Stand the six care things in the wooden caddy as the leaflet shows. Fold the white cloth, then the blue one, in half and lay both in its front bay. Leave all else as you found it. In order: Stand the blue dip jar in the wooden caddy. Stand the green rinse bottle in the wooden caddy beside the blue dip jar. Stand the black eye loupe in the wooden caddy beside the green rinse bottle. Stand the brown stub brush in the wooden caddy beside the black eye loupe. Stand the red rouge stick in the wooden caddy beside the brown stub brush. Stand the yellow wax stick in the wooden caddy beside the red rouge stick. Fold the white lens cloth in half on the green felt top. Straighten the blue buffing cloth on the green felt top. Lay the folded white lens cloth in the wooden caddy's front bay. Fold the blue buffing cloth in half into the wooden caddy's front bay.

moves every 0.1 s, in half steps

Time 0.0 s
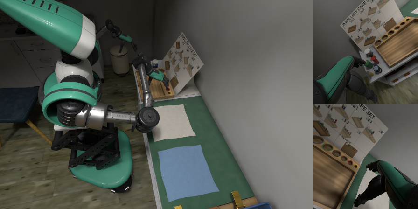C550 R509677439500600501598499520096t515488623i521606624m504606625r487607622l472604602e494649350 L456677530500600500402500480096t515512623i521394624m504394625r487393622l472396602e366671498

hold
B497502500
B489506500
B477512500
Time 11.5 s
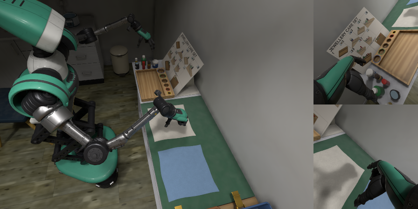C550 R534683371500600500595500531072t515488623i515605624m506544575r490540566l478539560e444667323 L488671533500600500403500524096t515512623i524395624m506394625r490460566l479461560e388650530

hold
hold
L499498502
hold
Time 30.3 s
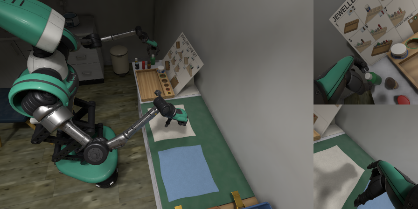C550 R534683371500600500595500531072t515488623i515605624m506544575r490540566l478539560e444667323 L502694547500600500402500478034t515478624i523429625m506429625r490460566l479461560e397656523

L500518500
hold
hold
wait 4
Lt500496500i500504500m500504500
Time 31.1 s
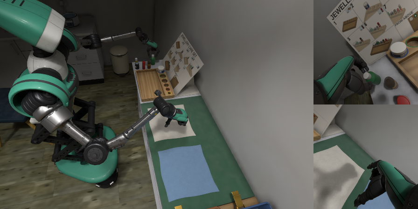C550 R534683371500600500595500531072t515488623i515605624m506544575r490540566l478539560e444667323 L502696547500600500402500478034t515478624i523429625m506429625r490460566l479461560e397657523

hold
Li500504500m500504500
Lt500497500i500504500m500504500
L500500500i500504500m500504500
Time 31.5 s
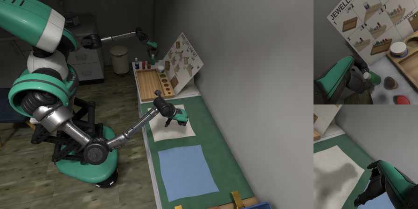C550 R534683371500600500595500531072t515488623i515605624m506544575r490540566l478539560e444667323 L502696547500600500402500478025t516474624i523433625m506433625r490460566l479461560e397657523

Li500504500m500504500
Lt499497500i500504500m500504500
Li500504500m500504500
Li500504500m500505500
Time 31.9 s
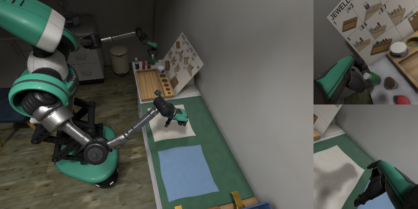C550 R534683371500600500595500531072t515488623i515605624m506544575r490540566l478539560e444667323 L502696547500600500402500478018t515471624i524438625m506438625r490460566l479461560e397657523

Lt500500501i500505500m500499500
Lt500501500i500505500m500499500
Lt501495499i500501499m500502499r500500499
Lt502487496i499504498m500507498r500500497l500500497
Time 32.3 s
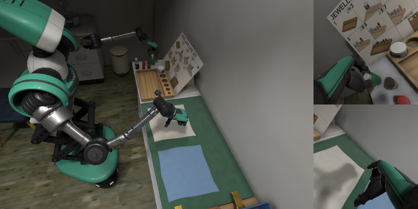C550 R534683371500600500595500531072t515488623i515605624m506544575r490540566l478539560e444667323 L502696547500600500402500478017t515472624i524442626m506438625r490460566l479461560e397657523

Li499503498m500506498l501500497
L499488502t501491498r500500497
L499470502t501490497i499505498m500505498r500500497l501499498
L500442500t500488497i499506498m500506498r500500497l500500498
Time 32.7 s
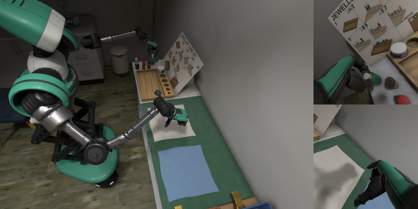C550 R534683371500600500595500531072t515488623i515605624m506544575r490540566l478539560e444667323 L502694547500600500402500478015t515470624i524441625m506440625r490460563l479461556e397657523

L500420497m500506497r500500497l500500498
L503406485t501486496i499507498m499507497r500500497l500500498
L510408468t501484495i498508497m499508496l500499498
L522430442t502482494m499509496r500499497l500499498
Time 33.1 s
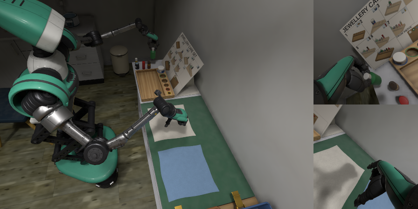C550 R534683371500600500595500531072t515488623i515605624m506544575r490540566l478539560e444667323 L503677544501600500402500478014t515469624i524441625m506440625r490460559l479460554e400652524

L531460419t502481494i498509497m500510496l500499498
L536484405l500499498
L539494400r499499499
L538498399
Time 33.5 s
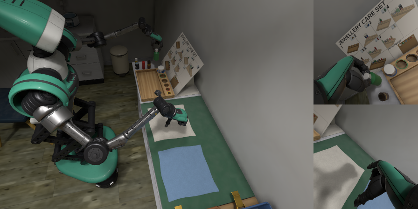C550 R534683371500600500595500531072t515488623i515605624m506544575r490540566l478539560e444667323 L510672527500600500402500478013t515469624i524441625m506440625r490459557l478459551e407652520

L538498399e541502470
L537502401t501482494r500498499
L538508402
L533526416
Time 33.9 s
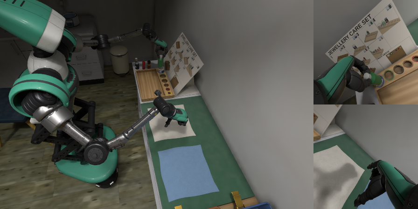C550 R534683371500600500595500531072t515488623i515605624m506544575r490540566l478539560e444667323 L518673507500600500402500478013t515469624i524441625m506440625r490458556l478459551e416653513

L525552437
L514566463
L504558483
L500536497
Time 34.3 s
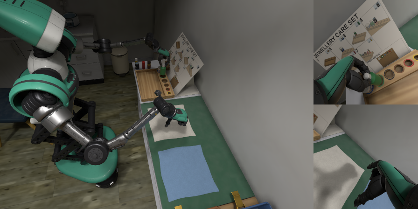C550 R534683371500600500595500531072t515488623i515605624m506544575r490540566l478539560e444667323 L522684498500600500402500478013t515469624i524441625m506440625r490457556l478459551e418657508

hold
L500502500
hold
hold
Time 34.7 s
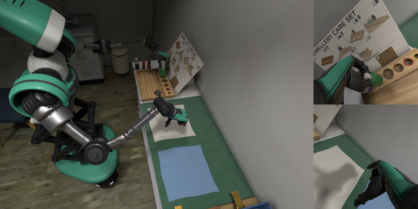C550 R534683371500600500595500531072t515488623i515605624m506544575r490540566l478539560e444667323 L522686498500600500402500478013t515469624i524441625m506440625r490457556l478459551e418658508

hold
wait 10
L502502501
L503504502
L503508502
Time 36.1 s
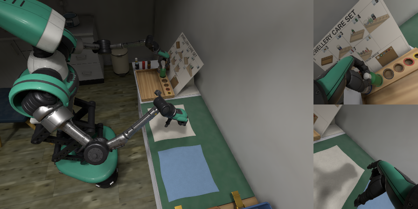C550 R534683371500600500595500531072t515488623i515605624m506544575r490540566l478539560e444667323 L523687498500600500402500478013t515469624i524441625m506440625r490457556l478459551e418658508

L502508501
L500510500
L500510500
L500510500
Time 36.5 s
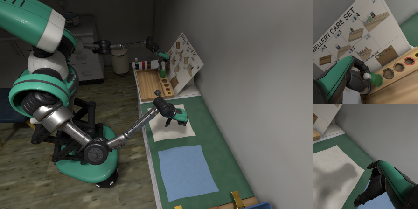C550 R534683371500600500595500531072t515488623i515605624m506544575r490540566l478539560e444667323 L523689498500600500402500478013t515469624i524441625m506440625r490457556l478459551e418659507

L500510500
L500510500
L500512500
L500512500
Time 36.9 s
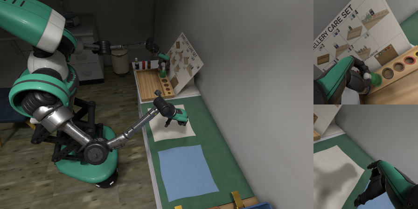C550 R534683371500600500595500531072t515488623i515605624m506544575r490540566l478539560e444667323 L523691499500600500402500478013t515469624i524441625m506440625r490457556l478459551e417660507

L498510499
L498510499
L500510500
L500510500
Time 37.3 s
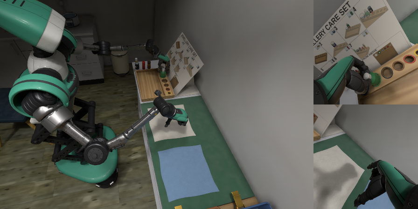C550 R534683371500600500595500531072t515488623i515605624m506544575r490540566l478539560e444667323 L523694499500600500402500478013t515469624i524441625m506440625r490457556l478459551e417661507

L500510500
hold
L500498500
hold
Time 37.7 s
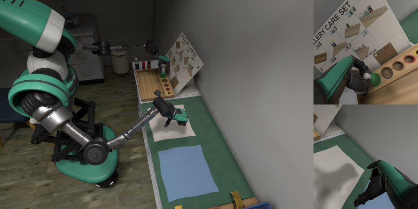C550 R534683371500600500595500531072t515488623i515605624m506544575r490540566l478539560e444667323 L523694498500600500402500478013t515469624i524441625m506440625r490457556l478459551e417661507

hold
hold
hold
hold
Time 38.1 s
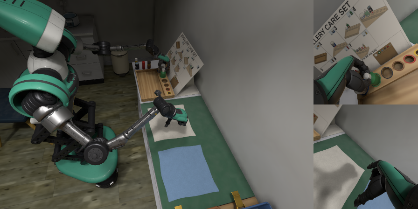C550 R534683371500600500595500531072t515488623i515605624m506544575r490540566l478539560e444667323 L523694498500600500402500478013t515469624i524441625m506440625r490457556l478459551e417661507

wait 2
L499500502500498500500t500488497i499506498m500507497
L499500502500496500500t500497499i500501499m500502499
L500500500500494500500t500501500i500499500m500499500
L500500500500494500500t500501500i500498500m500498500
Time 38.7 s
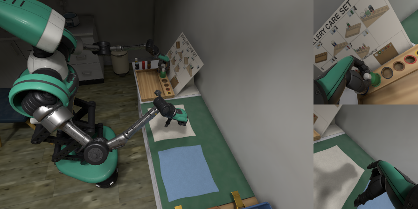C550 R534683371500600500595500531072t515488623i515605624m506544575r490540566l478539560e444667323 L523694498500600500403500476016t515471624i524440625m506440625r490457556l478459551e417661507

L500500500500494500500t500502500i500498500m500498500
L497496500500496500500t500502500i500497500m500497500
L493478503500496500500t500507500i500491500m500492500r500501502l500501501
L486460510500494500500t500512500i500486500m500487500r500503503l500501504
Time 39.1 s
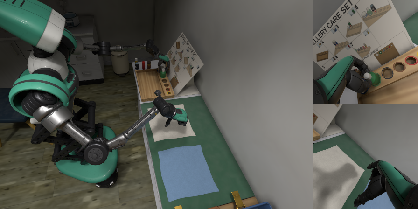C550 R534683371500600500595500531072t515488623i515605624m506544575r490540566l478539560e444667323 L522693499500600500404500473023t515474624i524436625m506436625r490457556l478459551e417661507

L461452524500490500500t500512500i500486500m500486500r500502506l500501503
L435462539500484500500t500507500r500501504l501501506
L414478552500480500500r500500503
L405494557499476502500r500500502l501501504
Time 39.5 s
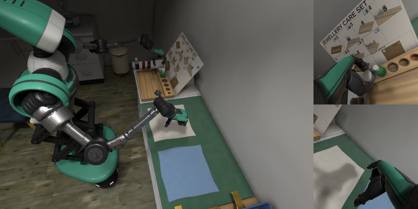C550 R534683371500600500595500531072t515488623i515605624m506544575r490540566l478539560e444667323 L512685505501600500407501463047t515484624i524423625m506422625r490460562l479460557e409661514

L404500559499476502500i500499500r500500502l500500502
L405502557499476502500r500500502
L405502557499476502500r500500502l500500501e413480549
L403502556500476503500r500500502
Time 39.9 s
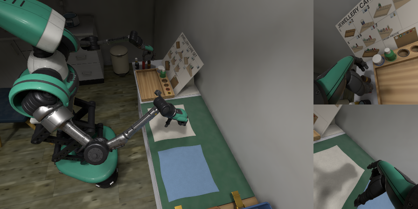C550 R534683371500600500595500531072t515488623i515605624m506544575r490540566l478539560e444667323 L493685516501600500414501448048t515485624i524422625m506422625r490460564l478461559e391660524

L402504558500476503500
L406512556499476502500r500500501
L422536547499480502500
L441558534499484502500
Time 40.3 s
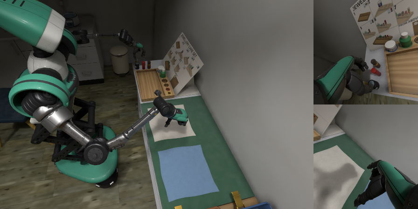C550 R534683371500600500595500531072t515488623i515605624m506544575r490540566l478539560e444667323 L475687527501600500424501435048t515485624i524422625m506422625r490460566l479461560e373652532

L466564520
L487552508
L499530502
L500512500
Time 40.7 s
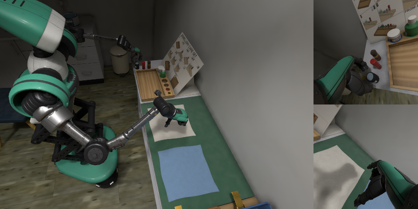C550 R534683371500600500595500531072t515488623i515605624m506544575r490540566l478539560e444667323 L470698529501600500426500433048t515485624i524422625m506422625r490460566l479461560e368650532

hold
hold
hold
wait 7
L502514501
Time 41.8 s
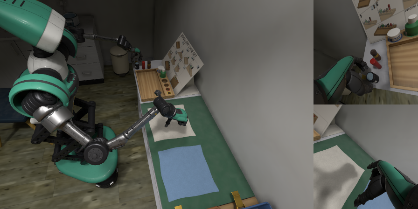C550 R534683371500600500595500531072t515488623i515605624m506544575r490540566l478539560e444667323 L470698530501600500426500433048t515485624i524422625m506422625r490460566l479461560e368650532

L503526502
L503534502
L502528501
L500518500
